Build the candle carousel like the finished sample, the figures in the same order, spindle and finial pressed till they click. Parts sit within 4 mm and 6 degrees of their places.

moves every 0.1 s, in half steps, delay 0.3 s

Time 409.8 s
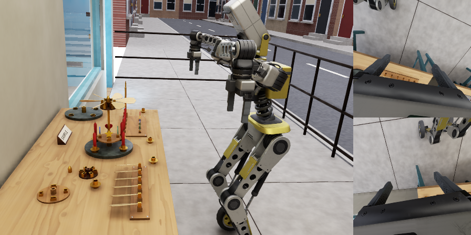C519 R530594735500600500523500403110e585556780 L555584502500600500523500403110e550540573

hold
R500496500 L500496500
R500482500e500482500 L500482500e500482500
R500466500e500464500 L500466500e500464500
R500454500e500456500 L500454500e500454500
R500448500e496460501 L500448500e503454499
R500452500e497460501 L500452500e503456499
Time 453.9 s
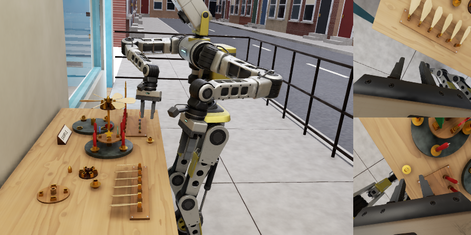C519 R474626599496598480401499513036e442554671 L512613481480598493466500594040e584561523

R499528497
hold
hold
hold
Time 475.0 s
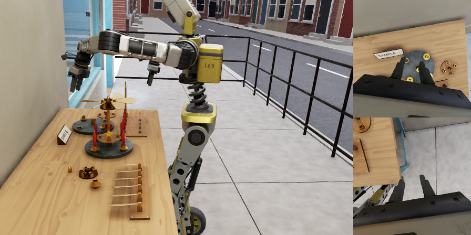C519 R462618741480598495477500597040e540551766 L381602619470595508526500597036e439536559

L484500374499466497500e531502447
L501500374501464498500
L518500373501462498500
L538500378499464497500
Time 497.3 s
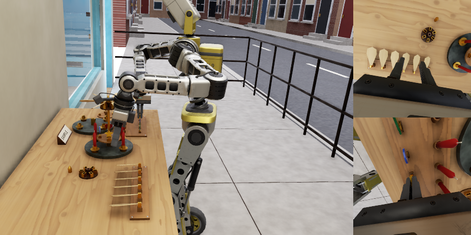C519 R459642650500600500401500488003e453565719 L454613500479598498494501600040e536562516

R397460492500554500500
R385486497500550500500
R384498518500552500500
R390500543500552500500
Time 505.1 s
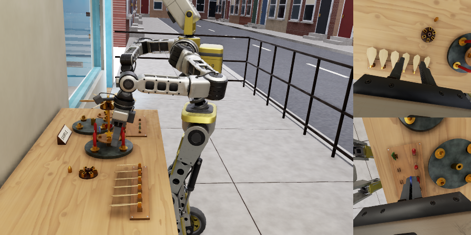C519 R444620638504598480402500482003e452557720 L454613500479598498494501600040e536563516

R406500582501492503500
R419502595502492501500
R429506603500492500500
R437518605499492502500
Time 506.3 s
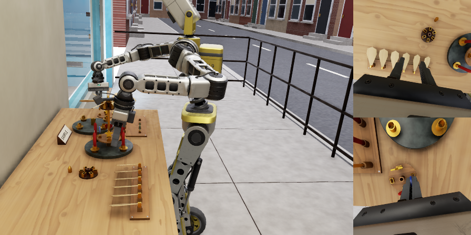C519 R398639680507598481405501467003e455566724 L454613500479598498494501600040e536563516

hold
hold
R500500500
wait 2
R500502500
R500506500
R500510500
R500512500
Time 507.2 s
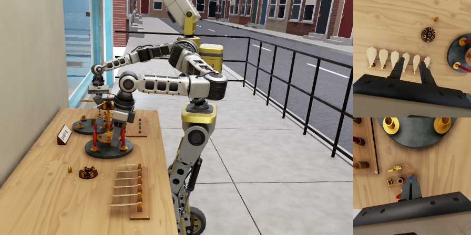C519 R398642680507598480406500467003e455568723 L454613500479598498494501600040e536563516

R500510500
R500510500
R500512500
R500512500
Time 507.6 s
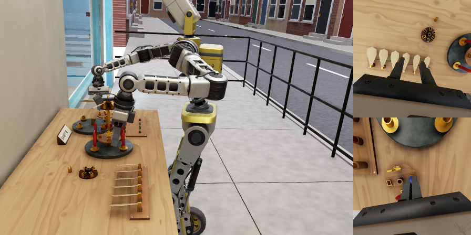C519 R398644680507598480406500467003e455569723 L454613500479598498494501600040e536563516

R500508500
hold
hold
R500500500
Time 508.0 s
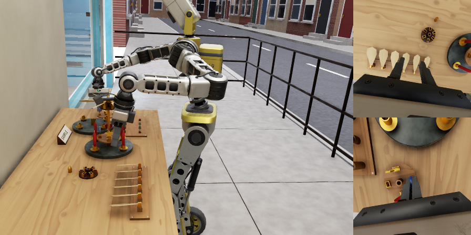C519 R398646680507598480406500467003e455570722 L454613500479598498494501600040e536563516

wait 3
R500500500500500500510
R500500500500500500509
hold
hold
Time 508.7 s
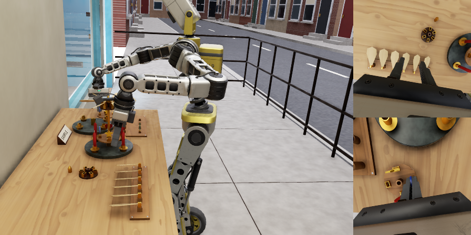C519 R398646680507598480406500467003e455570722 L454613500479598498494501600040e536563516

hold
R498480506
R497456509
R495426513
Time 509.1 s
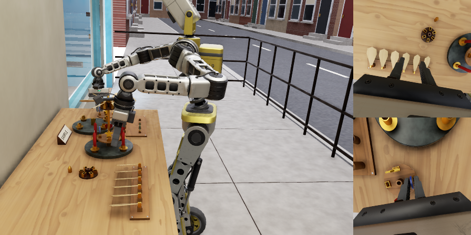C519 R398646680507598480406500467012e455570722 L454613500479598498494501600040e536563516

R497408509500502500508
R514424471500506500500
R538462420501508498500
R552490391501508498500
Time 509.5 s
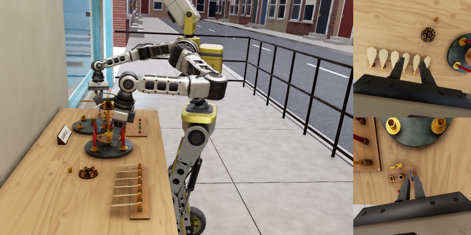C519 R397634682507598480406500467012e456566725 L454613500479598498494501600040e536563516

R554498385500508500500
R559500389500508500500
R566500394498508499500
R576500401498508499500
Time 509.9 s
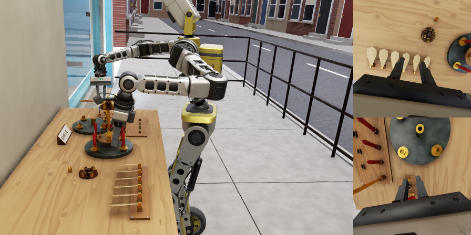C519 R404627668506598480404500472020e455561725 L454613500479598498494501600040e536563516

R587500411500508500500
R599500422500508500500
R605500432500508500500
R612502445500508500500
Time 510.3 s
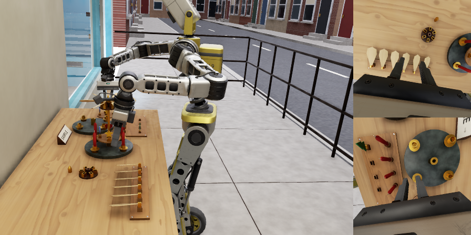C519 R421627642505598480402500478020e452562718 L454613500479598498494501600040e536563516

R614502452498508499500e493500470
R610508457499508497500e495508466
R600518460501508498500
R568534473
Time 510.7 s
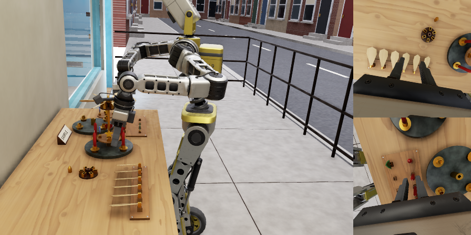C519 R444627629503598480401499484020e450563712 L454613500479598498494501600040e536563516

R528544486500502500500
R502534494498502499500
hold
hold
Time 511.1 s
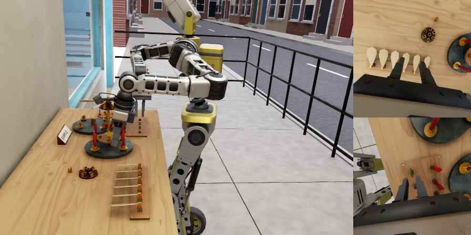C519 R462632621502598480401500488020e449566704 L454613500479598498494501600040e536563516

hold
hold
hold
hold
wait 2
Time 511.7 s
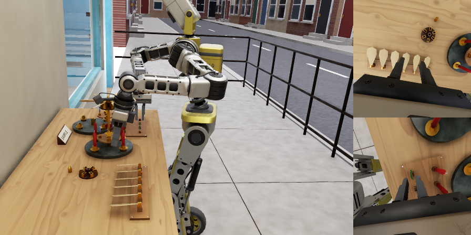C519 R461635621503598479401500488020e450569703 L454613500479598498494501600040e536563516

R501526496
R503550492502502501500
R503550491
R503536492500500500500
R501520496
R500506500500500500480
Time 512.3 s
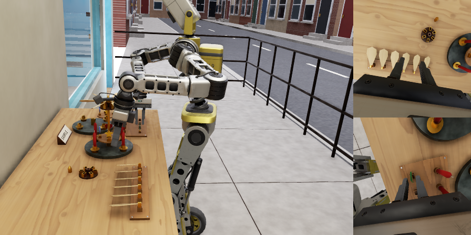C519 R462642620502598480401500489020e451572701 L454613500479598498494501600040e536563516

hold
hold
hold
R498496499
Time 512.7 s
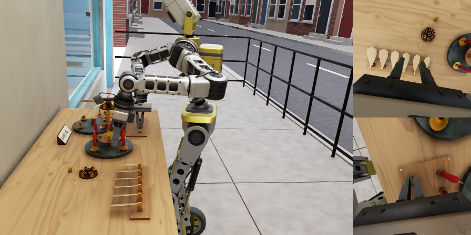C519 R462645619502598480401500489009e452574700 L454613500479598498494501600040e536563516

R498474499
R500446500
R500416500499498502500
R499396504500494500500
R487392521501494498500
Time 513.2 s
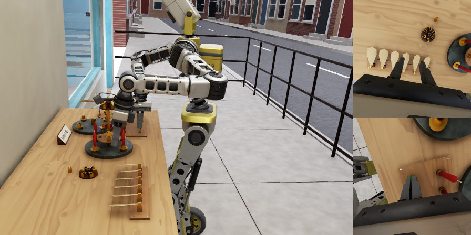C519 R462643619503598480401500489003e451573700 L454613500479598498494501600040e536563516

R471402543501492498500
R451428568500492500500
R438456589500492500500
R432480599500494500500
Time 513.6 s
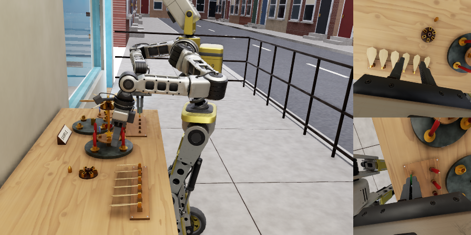C519 R461622621503598480401500486003e449562704 L454613500479598498494501600040e536563516

R429492603500494500500
R429498603500494500500
R429500603502494501500
R429502603502494501500
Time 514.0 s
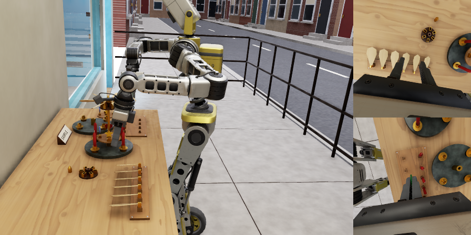C519 R448611639504598479402500481003e452555722 L454613500479598498494501600040e536563516

R430504601500494500500
R430514601500494500500
R431528597502492501500
R443554582502492501500
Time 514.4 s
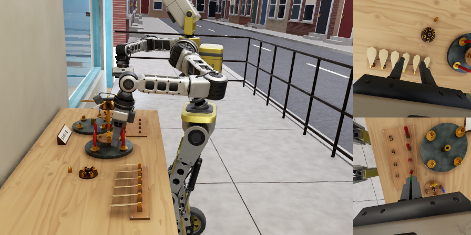C519 R433611661505598480403500476003e461555737 L454613500479598498494501600040e536563516

R455580563502492501500
R475600536500492500500e502536494
R492606512499494502500e496538486
R500588500501496503500
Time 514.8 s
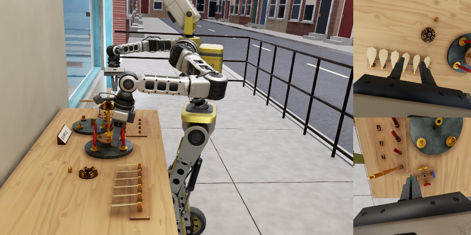C519 R419617681506598480404500471003e466557743 L454613500479598498494501600040e536563516

R503560499
R501530498
hold
hold
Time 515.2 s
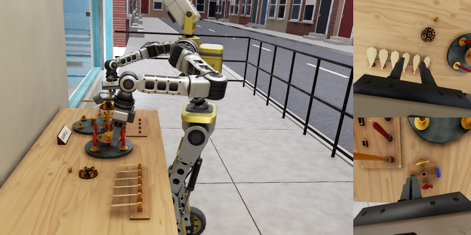C519 R416638686507598481406500467003e466565741 L454613500479598498494501600040e536562516

R500500500
hold
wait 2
R500502500
R502506501498500499500
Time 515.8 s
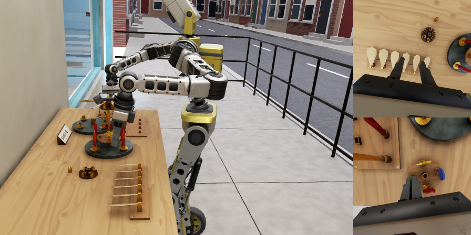C519 R416642686506598481406500467003e466567740 L454613500479598498494501600040e536562516

R502508501
R500510500
R498510499
R500510500
R500510500
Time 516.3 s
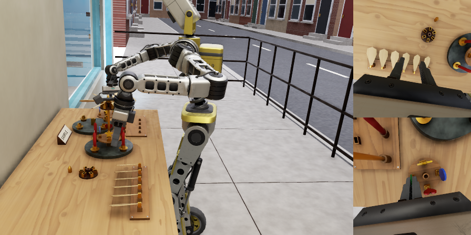C519 R416643686507598480406500467003e466568740 L454613500479598498494501600040e536562516

R500512500
R500508500
R500504500
hold
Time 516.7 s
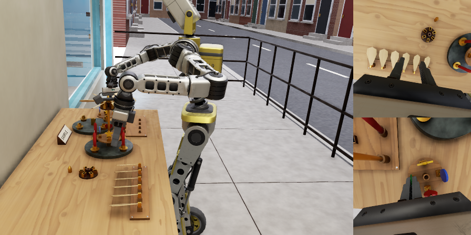C519 R416646686507598480406500467003e466569740 L454613500479598498494501600040e536562516

hold
R500500500
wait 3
R500500500500500500510
R500500500500500500509
hold
hold
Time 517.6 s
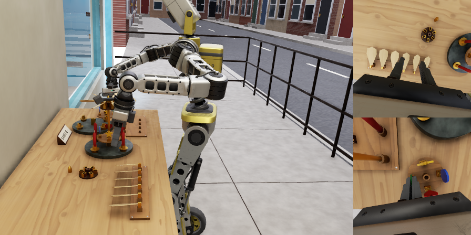C519 R416646686507598480406500467003e466569739 L454613500479598498494501600040e536563516

R499490502
R497466508
R496438511
R492414512501502498500
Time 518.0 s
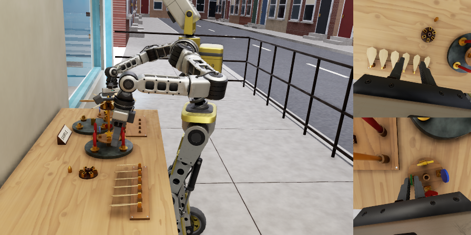C519 R416646686507598480406500467012e466569739 L454613500479598498494501600040e536562516

R484414490501510498518
R469448441500528500500
R460486395500542500500
R457506378500550500500
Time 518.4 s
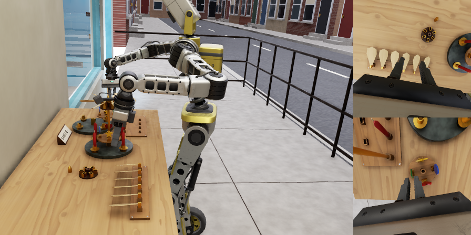C519 R414631688507598480405500469012e466564742 L454613500479598498494501600040e536562516

R466510376500554500500
R483510378500558500500
R509504381499564502500
R548498396499568502500
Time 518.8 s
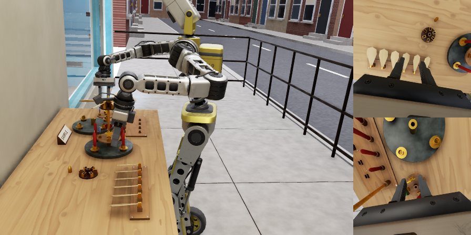C519 R406628666501598479400501500030e458562730 L453613500479598498494501600040e536562516

R583490418499566502500 L500500500
R607486446500562500500e496486494
R614484463500556500500e497490497
R613486471498550499500e497498490
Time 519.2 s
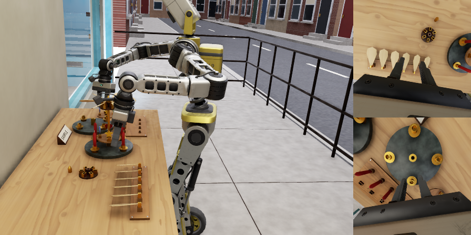C519 R412629642491598481411500545030e452564716 L454613500479598498494501600040e536562516

R597492476499542497500e496508480
R563508483501530498500
R531518489501518498500
R513514494
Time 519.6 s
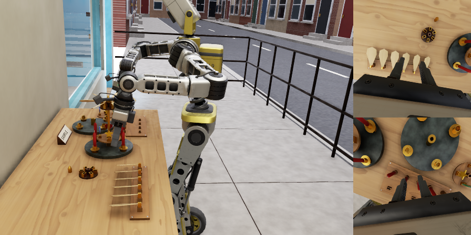C519 R436625634483598486435500576030e451562714 L454613500479598498494501600040e536562516

R503504499
hold
hold
hold
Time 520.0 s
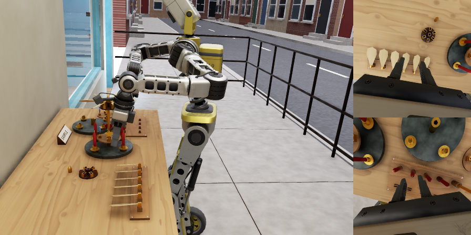C519 R442628632483598488443500582030e450565710 L453613500479598498494501600040e536562516

R498520499
R494542498
R492554497
R491552495
R493540496
R495524496499500502500
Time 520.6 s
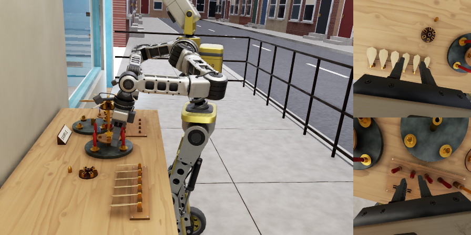C519 R442632632483598488443500583030e451567710 L454613500479598498494501600040e536563516

R498512499
R500504500500500500478
hold
hold
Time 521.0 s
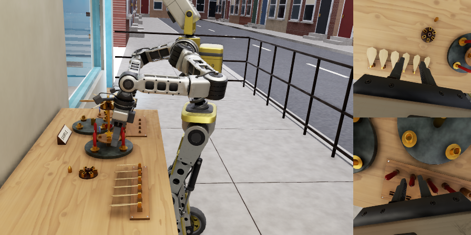C519 R440641631483598488443500582030e452572708 L453613500479598498494501600040e536562516

hold
R500496500
R500478500500500500496
R497454501
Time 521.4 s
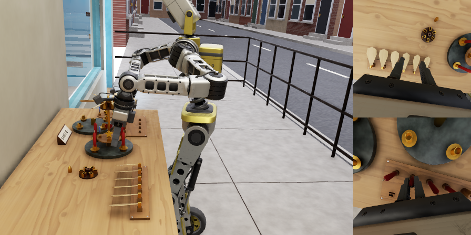C519 R440641631483598488443500582012e452572708 L453613500479598498494501600040e536562516

R488434504
R472428507
R435452516
R401482525
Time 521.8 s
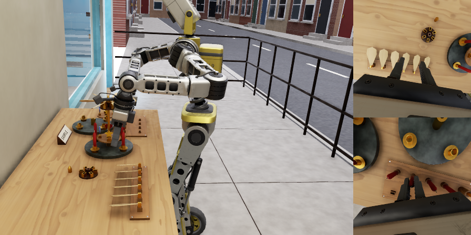C519 R440636631483598488443500582012e451570709 L453613500479598498494501600040e536562516

R382498530
R380502531
R382504530
R382502530
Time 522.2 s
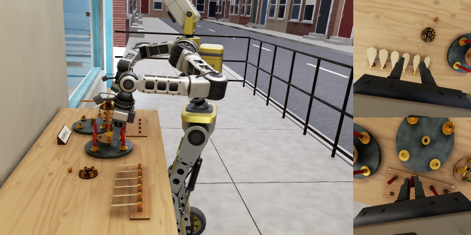C519 R430626634483598488443500582012e450563711 L454613500479598498494501600040e536563516

R387504529
R396506526
R426516519
R459524509
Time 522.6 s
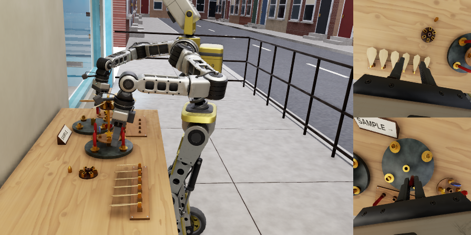C519 R401626641483598488443500582012e449563707 L453613500479598498494501600040e536562516

R484520503
R496508501
hold
hold
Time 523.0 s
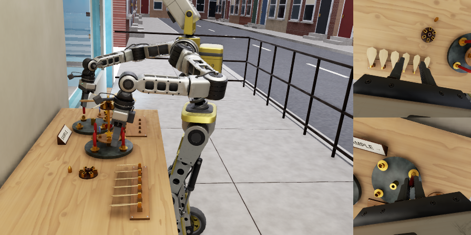C519 R385629645483598488443501582012e448564698 L453613500479598498494501600040e536563516

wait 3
R500502500
R501506498
R501508496
R501510498
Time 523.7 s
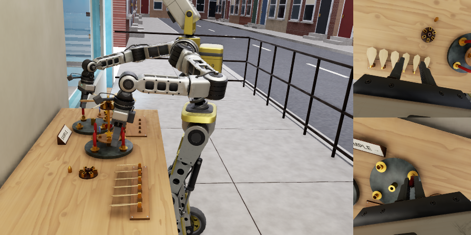C519 R384630645483598488443500582012e449565697 L453613500479598498494501600040e536562516

R500510500
R499510502
R500510500
R500512500
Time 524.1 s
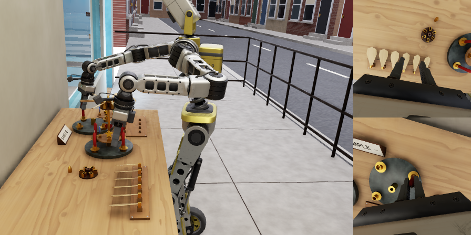C519 R384632645483598488443500582012e449566696 L453613500479598498494501600040e536562516

R500512500
R500514500
R501514498
R501514498
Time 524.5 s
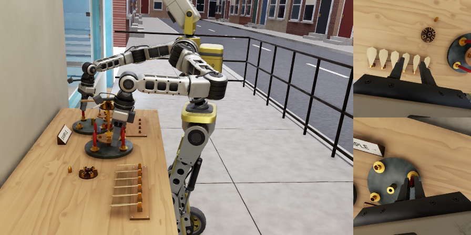C519 R384634645483598488443500582012e449566696 L454613500479598498494501600040e536562516

R501512498
hold
hold
R500506500500500500500
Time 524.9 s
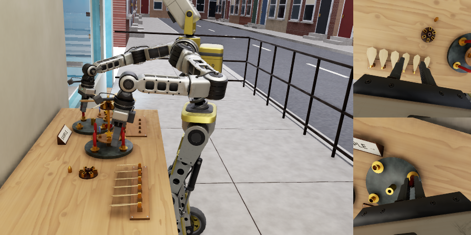C519 R384636645483598488443500582012e449567696 L454613500479598498494501600040e536562516

R500500500500500500512
hold
hold
hold
R500496500
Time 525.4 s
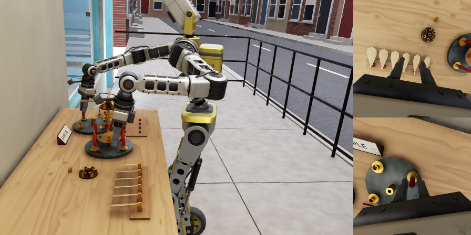C519 R384636645483598488443500582024e449567696 L453613500479598498494501600040e536563516

R503476503
R509452505
R514430509
R521420505500500500506
R544438488497500503500
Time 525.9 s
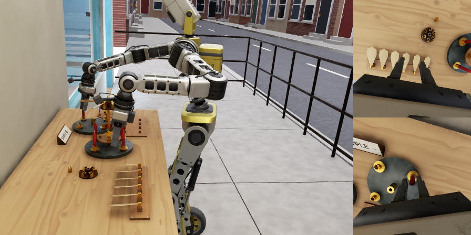C519 R385632646482598488443500582024e449566697 L453613500479598498494501600040e536563516

R573470466496500505500
R591502451496500507500
R598520447495500509500
R607528460493500508500
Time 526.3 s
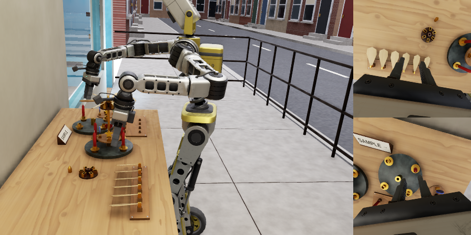C519 R392618644481597487443500582030e448559706 L453613500479598498494501600040e536562516

R611524483493500508500
R612516513493500508500e517508550
R608508537493500508500
R601506551493498508500
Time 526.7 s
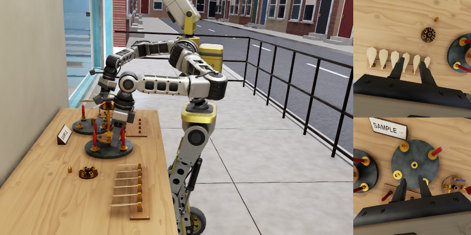C519 R411621636475595484444499583030e450561712 L453613500479598498494501600040e536563516

R589508554494498506500
R559514537497500503500
R530522519499500502500
R511518506
